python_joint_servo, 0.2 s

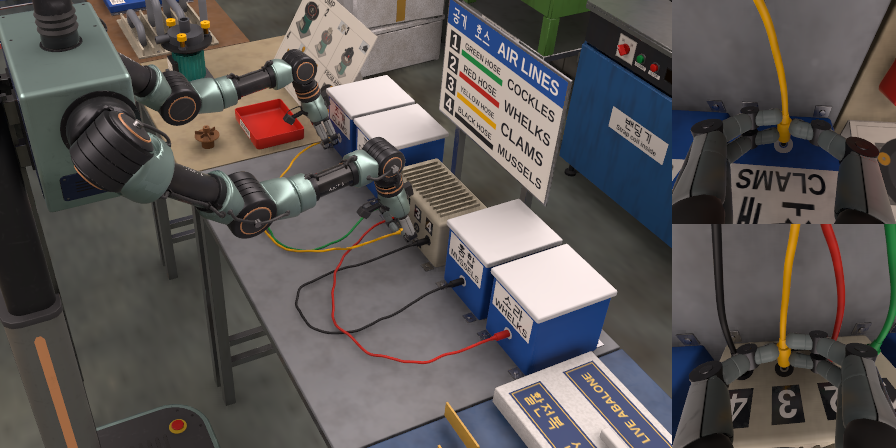R joints 40 -13 52 -9 -76 -83, 677 -102 51, 29 6 -96, -3 100 5, 7, tips 0 -13 130, 12 9 130, -12 12 131. L joints 38 9 56 12 -78 -97, 676 307 51, 29 -6 -96, 4 100 -5, 7, tips 0 13 130, 12 -9 130, -12 -12 132. Torso joints 821. Base. Camera -55 -1334 1202, 33 71 -62, 91 -42 0
right.servo_j([0.698, -0.229, 0.913, -0.158, -1.326, -1.453])
right.gripper.move(0.007)
right.move_thumb(0.000, -0.013, 0.130)
right.move_index(0.012, 0.009, 0.130)
right.move_middle(-0.012, 0.012, 0.131)
left.servo_j([0.668, 0.161, 0.983, 0.217, -1.369, -1.696])
left.gripper.move(0.007)
left.move_thumb(0.000, 0.013, 0.130)
left.move_index(0.012, -0.009, 0.130)
left.move_middle(-0.012, -0.012, 0.132)
torso.move(0.821)
base.move(0.000, 0.000, 0.000)

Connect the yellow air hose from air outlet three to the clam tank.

right.servo_j([0.724, -0.224, 0.872, -0.151, -1.309, -1.448])
right.gripper.move(0.000)
right.move_thumb(0.000, -0.001, 0.122)
right.move_index(0.012, 0.001, 0.125)
right.move_middle(-0.012, 0.000, 0.124)
left.servo_j([0.695, 0.158, 0.940, 0.213, -1.353, -1.702])
left.gripper.move(0.000)
left.move_thumb(0.000, 0.001, 0.122)
left.move_index(0.012, 0.000, 0.125)
left.move_middle(-0.012, 0.001, 0.124)
